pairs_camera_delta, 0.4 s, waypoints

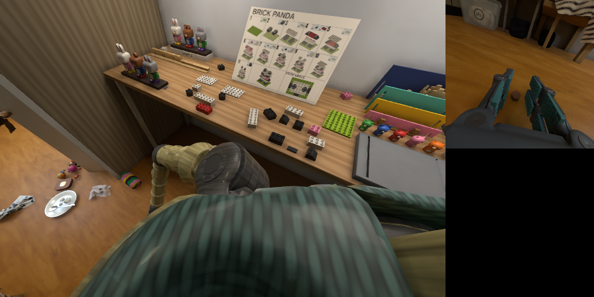R -538 605 938, -39 87 -30, -91 -32 25, 34. Base. Head -80 52. Camera 1155, 0 -62 -79

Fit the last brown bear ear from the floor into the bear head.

position x=-3 y=+12 z=+5 rotation rx=-0.1 ry=+0.0 rz=-0.2 | base forward=+0 left=+0 turn_left=+0.0 | head pan=+0.1 tilt=+0.0
